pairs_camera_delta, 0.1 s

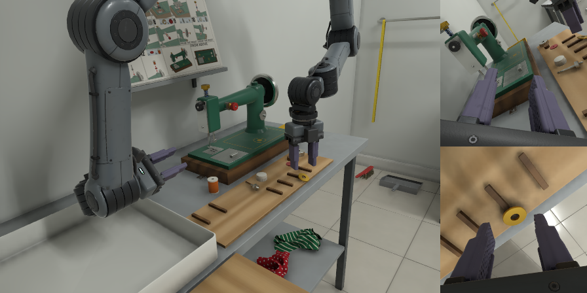R 238 47 893, 8 93 36, 95 -18 25, 47. L -111 34 768, 68 -31 66, 58 79 -22, 38. Base. Camera 449, -7 -93 -36

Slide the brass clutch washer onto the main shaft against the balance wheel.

R: position x=+1 y=+0 z=-1 rotation rx=-0.1 ry=+1.7 rz=+1.3 | L: position x=+0 y=+0 z=+0 | base forward=+0 left=+0 turn_left=+0.0
